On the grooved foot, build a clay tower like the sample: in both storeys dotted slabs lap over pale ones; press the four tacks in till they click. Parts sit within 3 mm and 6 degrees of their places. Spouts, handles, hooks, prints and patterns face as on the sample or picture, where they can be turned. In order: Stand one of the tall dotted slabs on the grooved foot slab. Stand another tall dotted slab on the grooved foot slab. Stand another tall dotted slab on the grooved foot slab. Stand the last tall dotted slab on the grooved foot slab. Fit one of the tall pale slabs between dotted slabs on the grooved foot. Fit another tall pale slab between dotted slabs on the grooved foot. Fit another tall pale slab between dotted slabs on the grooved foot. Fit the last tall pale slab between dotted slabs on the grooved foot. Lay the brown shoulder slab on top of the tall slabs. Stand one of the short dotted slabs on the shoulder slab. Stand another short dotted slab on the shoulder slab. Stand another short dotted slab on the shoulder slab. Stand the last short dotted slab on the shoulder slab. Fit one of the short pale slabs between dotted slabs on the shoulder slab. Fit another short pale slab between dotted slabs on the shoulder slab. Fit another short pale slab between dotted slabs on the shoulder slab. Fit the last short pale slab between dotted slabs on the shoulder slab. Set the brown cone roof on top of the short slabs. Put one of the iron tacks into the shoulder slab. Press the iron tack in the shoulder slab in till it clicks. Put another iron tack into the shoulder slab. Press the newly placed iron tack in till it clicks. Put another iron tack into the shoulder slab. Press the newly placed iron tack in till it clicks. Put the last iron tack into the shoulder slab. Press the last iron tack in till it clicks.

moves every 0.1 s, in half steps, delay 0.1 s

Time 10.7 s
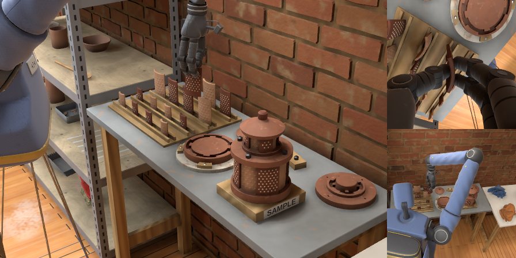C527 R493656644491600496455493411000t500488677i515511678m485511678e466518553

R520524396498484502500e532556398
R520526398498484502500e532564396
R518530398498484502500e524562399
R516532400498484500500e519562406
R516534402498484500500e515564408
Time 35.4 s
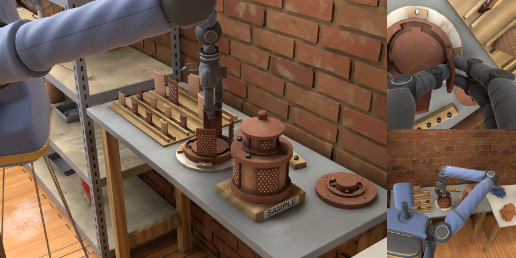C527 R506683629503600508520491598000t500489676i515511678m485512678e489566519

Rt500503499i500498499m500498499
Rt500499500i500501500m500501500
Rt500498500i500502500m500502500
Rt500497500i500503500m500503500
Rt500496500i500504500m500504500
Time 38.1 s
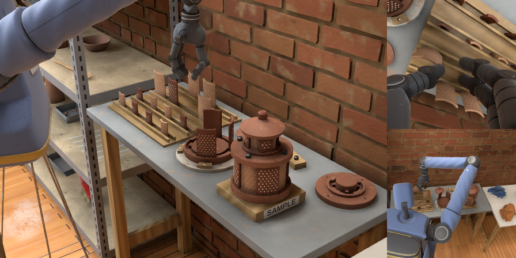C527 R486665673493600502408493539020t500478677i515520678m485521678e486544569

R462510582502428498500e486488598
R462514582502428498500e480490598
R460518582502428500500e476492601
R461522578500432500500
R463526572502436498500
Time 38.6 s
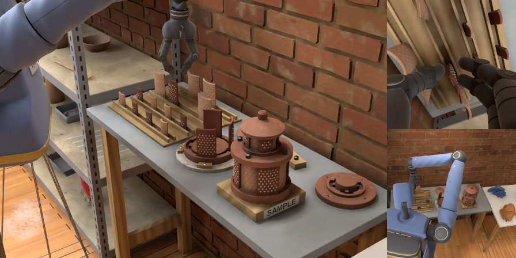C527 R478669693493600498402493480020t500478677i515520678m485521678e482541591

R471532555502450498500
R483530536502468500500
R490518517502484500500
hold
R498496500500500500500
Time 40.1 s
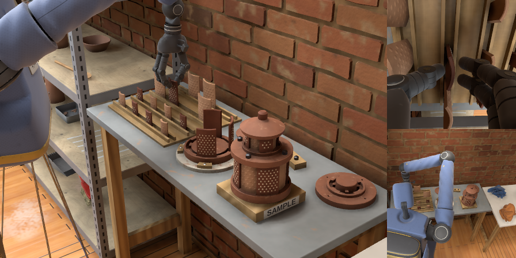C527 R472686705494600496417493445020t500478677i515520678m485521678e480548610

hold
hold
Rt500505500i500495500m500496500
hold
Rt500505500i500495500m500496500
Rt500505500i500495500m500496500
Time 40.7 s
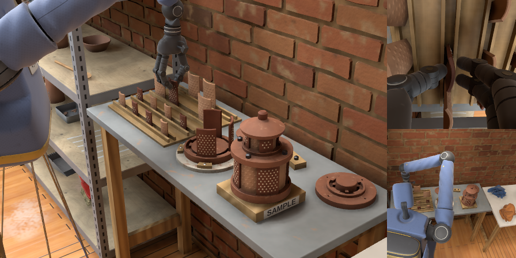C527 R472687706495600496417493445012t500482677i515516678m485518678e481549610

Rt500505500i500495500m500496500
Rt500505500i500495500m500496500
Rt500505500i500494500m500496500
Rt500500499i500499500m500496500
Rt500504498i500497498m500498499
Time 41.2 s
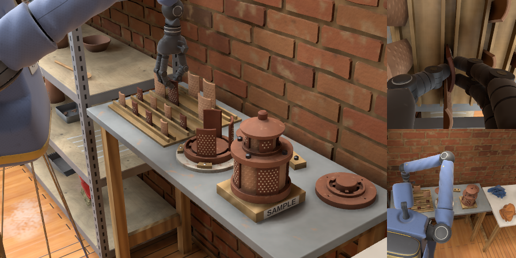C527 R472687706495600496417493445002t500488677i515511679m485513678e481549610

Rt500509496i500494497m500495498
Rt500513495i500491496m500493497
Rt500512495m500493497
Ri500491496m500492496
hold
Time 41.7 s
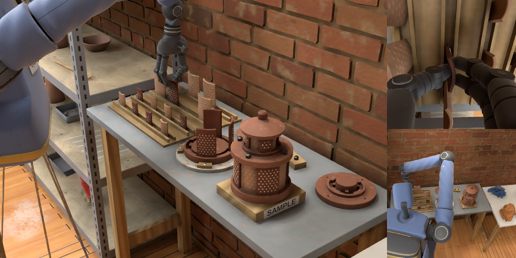C527 R472687706495600496417493445000t500489676i515511678m485512678e481549610

Rm500492497
hold
hold
R498464498
R499430492500504500500
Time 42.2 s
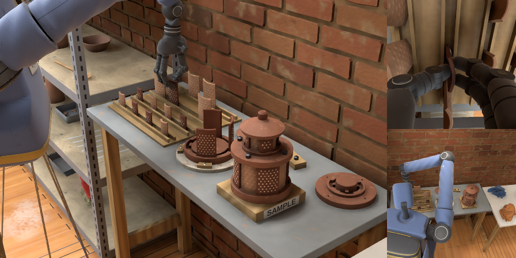C527 R472686705494600496417493445000t500489676i515510678m485513678e481549610

R505414465502510500500
R509422433502516502500e503458413
R515438408502522502500e509468393
R516456398500526502500e515482384
R517470392500528504500e518494378
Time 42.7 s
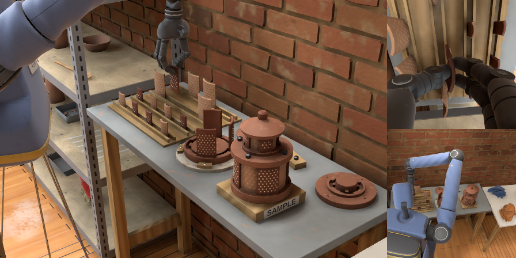C527 R474668690494600499410494456000t500489676i515510678m485513678e480538592

R517476392500528504500e516498374
R517484390502528502500e510504374
R515488392502528502500e504508377
R517492390500528502500e500512375
R517496390500528502500e496516376
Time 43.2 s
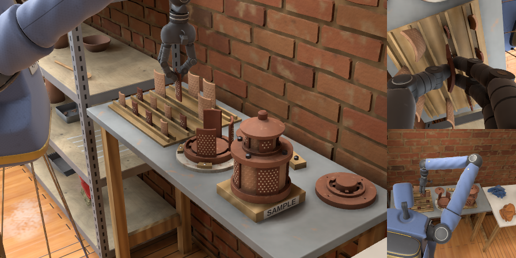C527 R480663658492600504402493483000t500489676i515510678m485513678e482538551

R517504392502528502500e492522376
R517506392502528502500e488524375
R515512392502528502500e482530379
R516518398502526502500e479534386
R515530404502524502500e479542394
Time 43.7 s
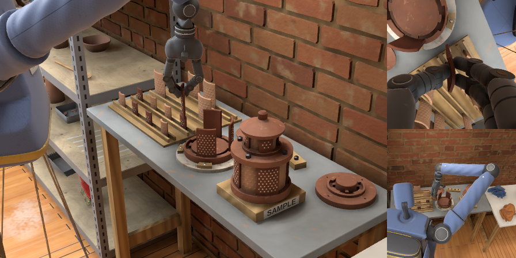C527 R484665631492599509401492506000t500489676i515510678m485513678e478543523

R514538414500522500500
R508542439500516500500
R503538470500510500500
R501522490
R500504500498500498500
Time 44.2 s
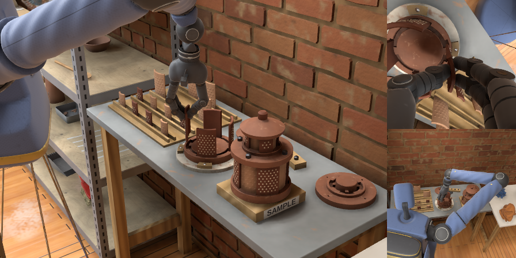C527 R487676614493599512403491521000t500489676i515510678m485513678e475554503

R496496502
hold
hold
hold
R500508502500506500500
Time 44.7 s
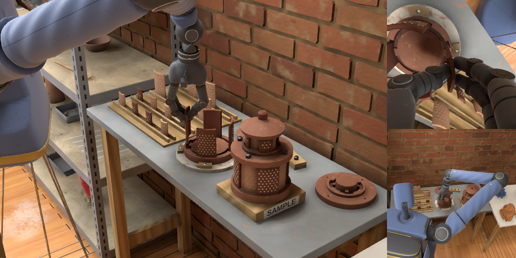C527 R487676614493599511403491521000t500489676i515510678m485513678e475553503

R500516502502510502500
R500518500
R500512500
R498506502e502502498
R496502502
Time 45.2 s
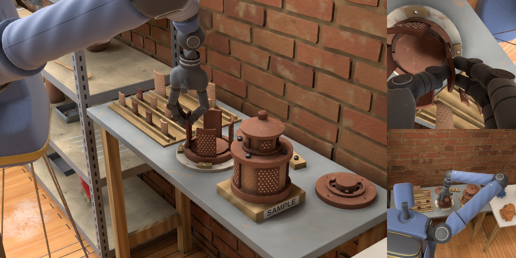C527 R487680614493599512404490525000t500489676i515510678m485513678e476557502

R496500498
R495500494
R498500498496500498500
R499502506492500499500
R497506514488498499500
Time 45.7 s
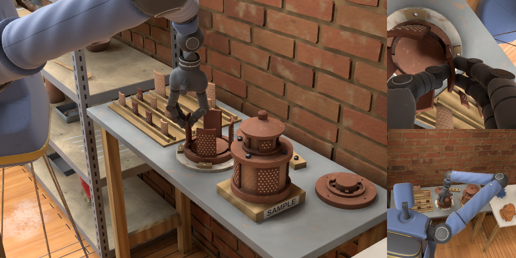C527 R487681613494599510404491525000t500489676i515510678m485512678e477556503

R497508514486496499500
R497506510490498499500
R496500504496500500500
hold
hold
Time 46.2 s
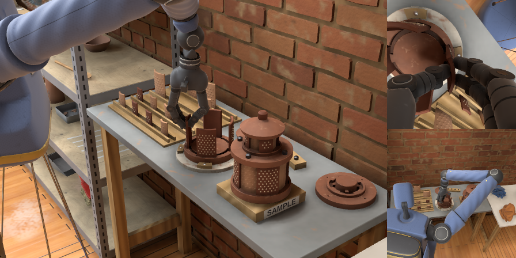C527 R487683615493600503403493524000t500489676i515510678m485512678e480553513

Rt500508497i500493498m500493498
R498498502t500503499i500498499m500498499
Rt500499500i500501500m500501500
Rt500498500i500502500m500502500
Rt500497500i500503500m500503500
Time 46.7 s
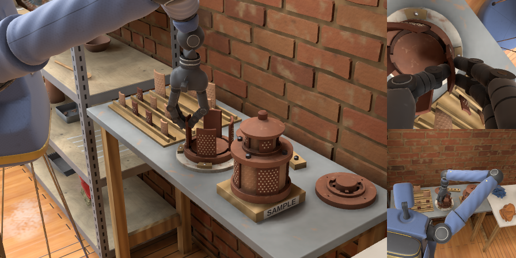C527 R487683615493600503403493524003t500487677i515512678m485514678e480553513

Rt500496500i500504500m500504500
Rt500492500i500507500m500507500
Ri500506500m500504500
hold
Ri500502500m500501500
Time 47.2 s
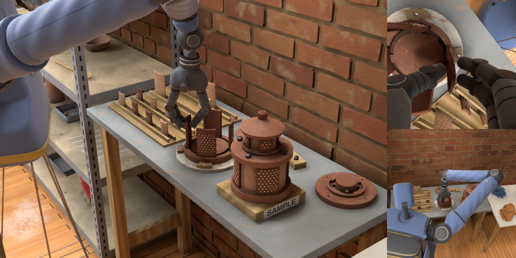C527 R487683615493600503403493524018t500479677i515519678m485520678e480553513

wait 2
R498466502
R498436504500502500500e475464490
R499428512500514500500e476464496
R500442524498530500500
R508460537498548500500
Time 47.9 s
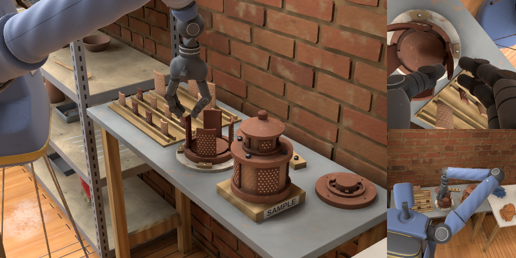C527 R487673616493600503404493528019t500478677i515520678m485521678e476547512

R511474547500560500500
R509484551500568500500e515504529
R509486553500570500500e515502535
R509490553500572500500e518506536
R507496554500572500500e520512538
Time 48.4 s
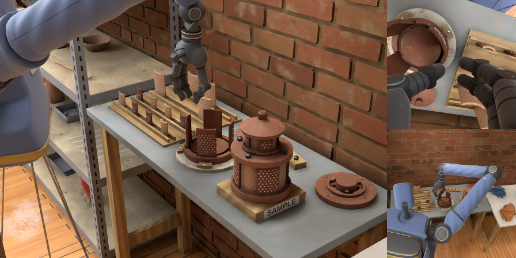C527 R490666628496600506433493574019t500478677i515520678m485521678e479546520

R509498553500572500500e520514540
R509502553500570500500e520516542
R509502553500570500500e520516544
R509504553500570500500e521516548
R509508555500570500500e523518550
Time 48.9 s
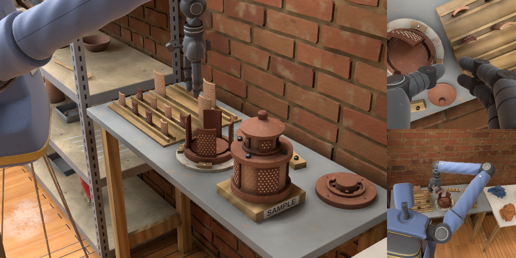C527 R494666642500600506492494599019t500478677i515520678m485521678e484548532

R509510555500570498500e521520552
R509512553500570498500e521522552
R509514551500570500500e519524552
R509516553500568500500e520524556
R507522548500562500500e519528552
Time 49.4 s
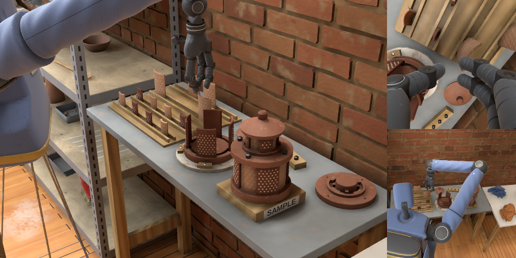C527 R497670656504600505555494584019t500478677i515520678m485521678e490552547

R506526538500550500500e518528538
R503528526502534500500
R501516514502518498500
hold
hold
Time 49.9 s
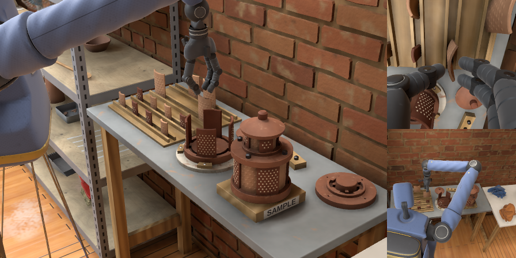C527 R499676664505600503583494556019t500478677i515520678m485521678e493558557

hold
hold
R496512502
R496526502
R496536500
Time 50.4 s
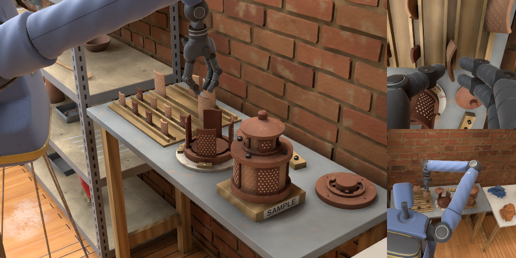C527 R499677664505600504583494556019t500478677i515520678m485521678e494559558

R498536500
R498530502
R496522502e505514506
R496512500
hold
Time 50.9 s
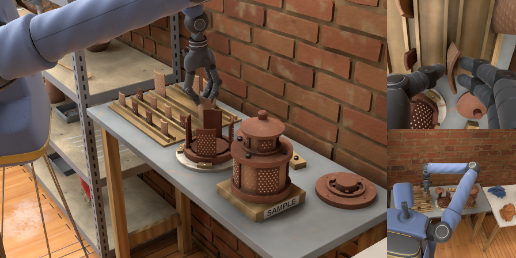C527 R499686664505600503583494556019t500478677i515520678m485521678e496564559

hold
hold
Rt500505500i500494500m500495500
hold
Rt500505500i500494500m500495500
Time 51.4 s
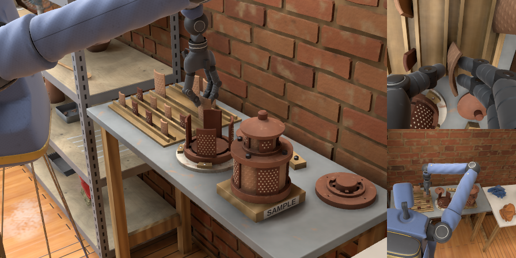C527 R499687664505600504583494556015t500481677i515518678m485519678e496564559

Rt500505500i500494500m500495500
Rt500505500i500494500m500495500
Rt500501500i500499500m500495500
Rt500503498i500497498m500498499
Rt500508496i500494497m500495497
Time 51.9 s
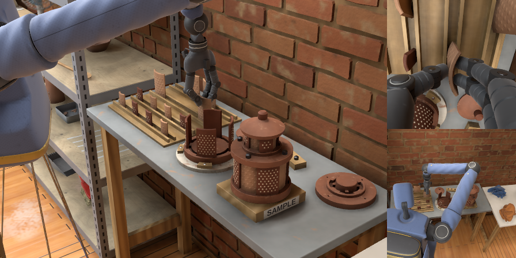C527 R499687664505600504583494556006t500484677i515513679m485513679e496564559

Rt500513495i500490496m500493497
Rt500512495m500492497
Rm500492497
hold
hold
R498466502
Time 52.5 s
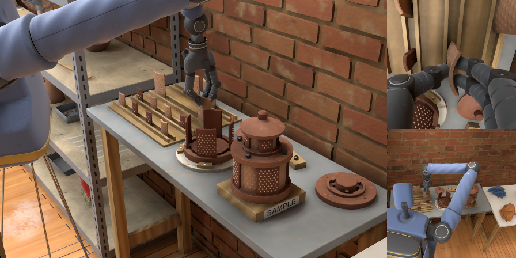C527 R499687664505600504583494556004t500486676i515512678m485513678e496564559

R498432500
R495408494e478448480
R494400484e473444473
R495398472e472446459
R496406456500500502500e472456444
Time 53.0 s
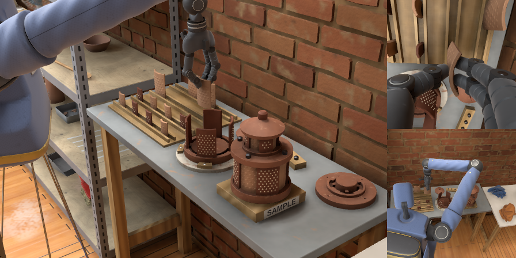C527 R498667662506600504582493556004t500486676i515512678m485513678e491554555

R496420438500502504500e473466428
R493430426e468466417
R490444415500502504500e453454414
R489456407e449458407
R488470403500502504500e458484400
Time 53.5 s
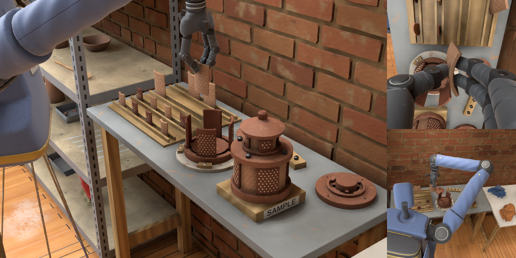C527 R497649643503600505583494555004t500486676i515512678m485513678e482542535

R490484400500504504500e466504399
R492498398500504504500e452490402
R490508400500502504500e451494406
R489516409500502502500e463516413
R492526418500502502500e478534420
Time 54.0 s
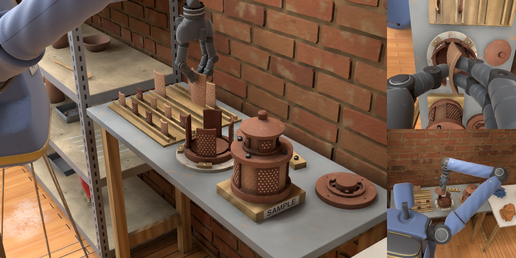C527 R494648616501600507585496553004t500486676i515512678m485513678e468538508

R494532442e489534445
R495528470498502502500e499526470
R495516490e503514490
R498502500
hold
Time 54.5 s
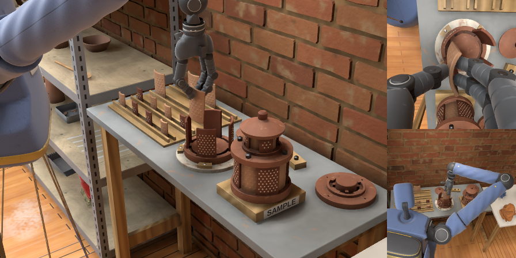C527 R493655605499600507586497552004t500486676i515512678m485513678e465545496

hold
R496518500502502498500
R494540501
R494556499502502498500e515534490
R496560500e518534494
